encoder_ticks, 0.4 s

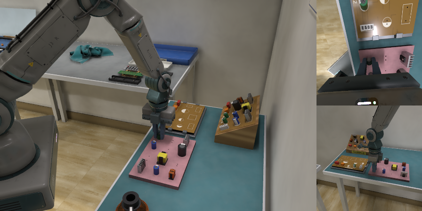R joints -6 44 11 109 -17 28 -24, 527 127 31, 0 0 -100, 81 -59 0, 14. Torso joints 488. Camera 307 -649 616, 24 84 -49, 96 -28 -2
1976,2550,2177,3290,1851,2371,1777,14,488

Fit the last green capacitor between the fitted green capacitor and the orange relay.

1988,2494,2201,3281,1870,2437,1765,0,488
